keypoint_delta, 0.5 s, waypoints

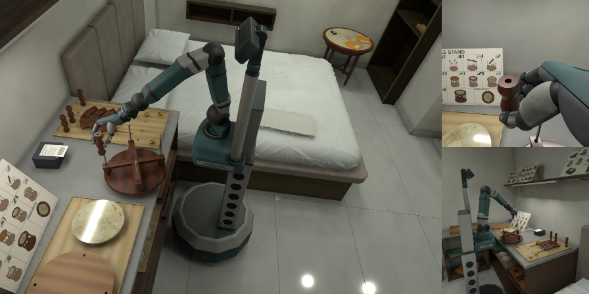R -397 951 917, -19 73 -65, -96 0 28, 27, tips 16 25 125, 24 68 125, 6 67 126. Base. Camera 2048, 8 71 70, 99 -11 0

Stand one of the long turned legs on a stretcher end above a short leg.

R490500560467500507497501506t500510498i499495499m501495498 B500500500
